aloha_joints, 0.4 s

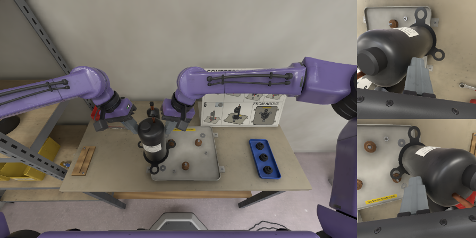R joints 118 25 68 105 -37 -66 76, 429 39 221, -8 36 -93, -15 92 37, 0. L joints 123 59 61 119 -35 -81 64, 428 154 222, -7 -37 -93, 14 92 -37, 0. Torso joints 740. Base. Head 0 52. Camera 132 1 664, 61 0 -79, 0 -100 0
[2.151, 1.035, 1.069, 2.070, -0.616, -1.411, 1.117, 0.00, 2.061, 0.429, 1.192, 1.840, -0.643, -1.160, 1.334, 0.00, 0.740, 0.000, 0.000, 0.000, -0.001, 0.908]

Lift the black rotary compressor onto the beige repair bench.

[2.185, 1.184, 1.063, 2.126, -0.587, -1.459, 1.074, 0.00, 2.050, 0.342, 1.247, 1.814, -0.670, -1.086, 1.388, 0.00, 0.742, 0.000, 0.000, 0.000, 0.002, 0.905]
